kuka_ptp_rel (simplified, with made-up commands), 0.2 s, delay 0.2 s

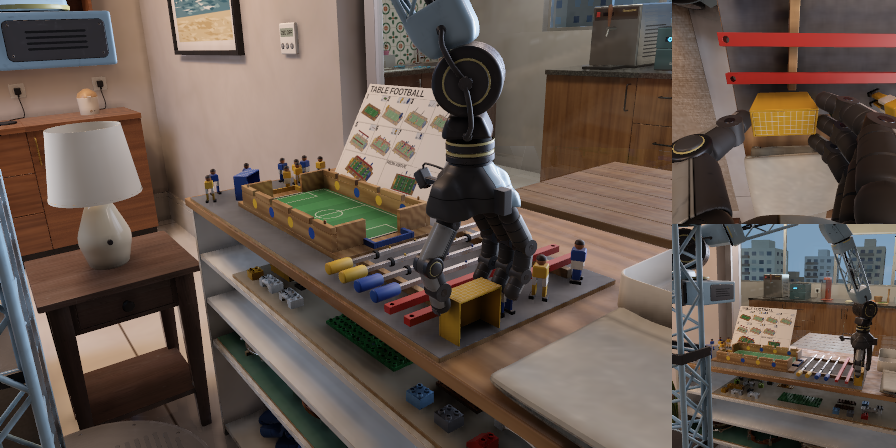R joints 57 64 7 88 -8 26 -47, 534 -565 80, 4 0 -100, 100 1 4, 79, tips 0 -52 176, 30 46 178, 0 51 178, -30 45 178. Torso joints 733. Base. Camera 53 -1098 420, 44 84 -32, 88 -48 -6

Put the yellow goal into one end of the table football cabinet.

PTP_REL {A1 0.09, A2 -1.39, A3 0.12, A4 0.86, A5 0.09, A6 0.50, A7 0.00}
GRIP(61.2)
SET_thumb({thumb_x 0.0, thumb_y 4.3, thumb_z -0.6})
SET_index({index_x 0.0, index_y -2.8, index_z -0.5})
SET_middle({middle_x 0.0, middle_y -3.5, middle_z -0.4})
SET_ring({ring_x 0.0, ring_y -2.6, ring_z -0.6})
